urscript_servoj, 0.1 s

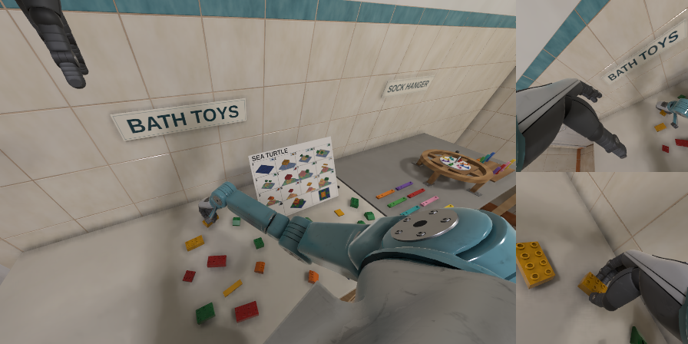R joints 36 12 -23 67 21 -57 2, 596 -188 22, 0 0 -100, 97 24 0, 25, tips 16 28 124, 23 68 125, 6 68 124. L joints 122 -5 -57 62 64 -114 59, 472 -32 598, 0 0 -100, -100 0 0, 96, tips 15 12 123, 21 -106 124, 4 -106 125. Torso joints 385. Base. Camera 111 -55 634, 61 -50 -62, -63 -77 0
servoj([0.6346, 0.2106, -0.4018, 1.1661, 0.3589, -0.9880, 0.0363]) # right
rq_move(187) # right
set_thumb([0.016, 0.028, 0.124]) # right
set_index([0.023, 0.068, 0.125]) # right
set_middle([0.006, 0.068, 0.124]) # right
servoj([2.1276, -0.0845, -0.9977, 1.0818, 1.1200, -1.9893, 1.0219]) # left
rq_move(0) # left
set_thumb([0.015, 0.012, 0.123]) # left
set_index([0.021, -0.106, 0.124]) # left
set_middle([0.004, -0.106, 0.125]) # left
set_torso([0.385])
set_base([0.000, 0.000, 0.0000])

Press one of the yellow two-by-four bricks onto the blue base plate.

servoj([0.6178, 0.2311, -0.3962, 1.2291, 0.3630, -1.0271, 0.0463]) # right
rq_move(226) # right
set_thumb([0.019, 0.059, 0.111]) # right
set_index([0.021, 0.052, 0.120]) # right
set_middle([0.005, 0.053, 0.118]) # right
servoj([2.1281, -0.0853, -0.9976, 1.0824, 1.1200, -1.9899, 1.0228]) # left
